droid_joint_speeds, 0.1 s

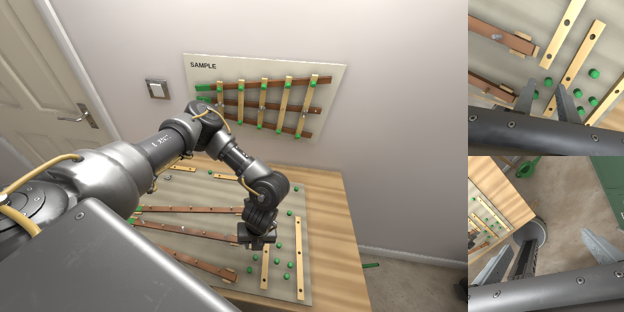R joints -29 140 46 109 -77 41 146, 454 -359 539, 0 0 -100, 0 -100 0, 110. L joints 73 17 -113 111 -70 -25 37, 370 128 85, 0 1 -100, 55 -84 -1, 32. Torso joints 925. Base. Head 33 47. Camera 118 42 781, 58 37 -73, 54 -84 0

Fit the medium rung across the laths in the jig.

[-0.01, 0.01, 0.01, 0.00, 0.01, 0.00, 0.01, 0.00, -0.04, -0.24, -0.09, -0.47, 0.22, 0.12, -0.62, 0.71, 0.003, 0.000, 0.000, 0.00, 0.00, 0.00]
